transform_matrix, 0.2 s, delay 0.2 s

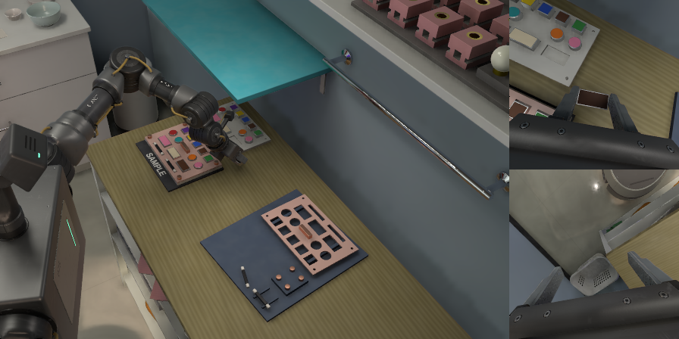R 416 -451 257, 0 0 -100, 0 100 0, 110. L 558 534 56, 46 35 -82, 60 -80 0, 51. Base. Camera 421 -803 1289, 10 71 -69, 99 -14 0
right matrix: -1.000 0.001 0.000 0.416 0.001 1.000 0.001 -0.451 0.000 0.001 -1.000 0.257; gripper: 0.110
left matrix: 0.653 0.604 0.457 0.558 0.494 -0.797 0.348 0.534 0.574 -0.001 -0.819 0.056; gripper: 0.051
base: 0.000 0.000 0.000

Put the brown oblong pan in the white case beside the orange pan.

right matrix: -1.000 0.000 0.000 0.417 0.000 1.000 0.000 -0.451 0.000 0.000 -1.000 0.257
left matrix: 0.728 0.457 0.512 0.563 0.375 -0.890 0.261 0.631 0.574 0.002 -0.819 0.054; gripper: 0.045
